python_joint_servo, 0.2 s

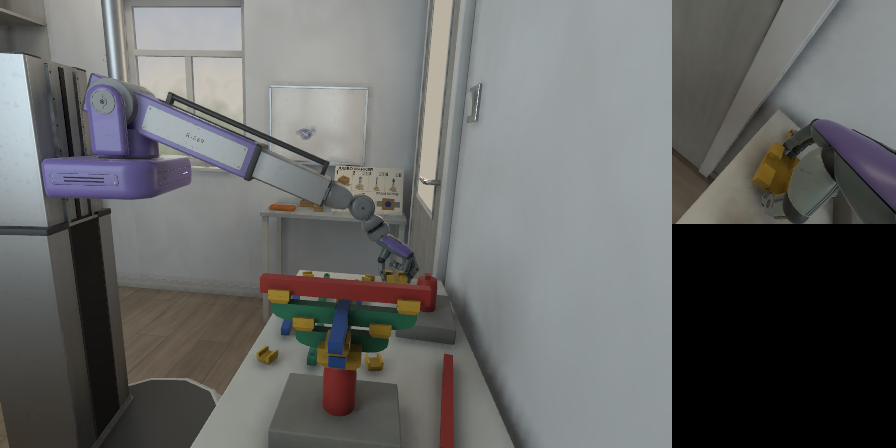R joints 2 69 172 -5 -32 7, 770 -17 773, 0 0 -100, 99 -11 0, 51, tips 15 13 122, 24 79 123, 6 79 123, -8 29 71, -16 30 61. Torso joints 711. Base. Camera 539 -983 1149, 5 97 -23, 100 -5 4
arm.servo_j([0.035, 1.199, 0.172, -0.081, -0.555, 0.127])
arm.gripper.move(0.051)
arm.move_thumb(0.015, 0.013, 0.122)
arm.move_index(0.024, 0.079, 0.123)
arm.move_middle(0.006, 0.079, 0.123)
arm.move_ring(-0.008, 0.029, 0.071)
arm.move_little(-0.016, 0.030, 0.061)
torso.move(0.711)
base.move(0.000, 0.000, 0.000)

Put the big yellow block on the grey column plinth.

arm.servo_j([0.037, 1.227, 0.165, -0.075, -0.583, 0.119])
arm.gripper.move(0.036)
arm.move_thumb(0.016, 0.031, 0.119)
arm.move_index(0.023, 0.068, 0.122)
arm.move_middle(0.006, 0.069, 0.120)
arm.move_ring(-0.008, 0.028, 0.067)
arm.move_little(-0.016, 0.030, 0.058)
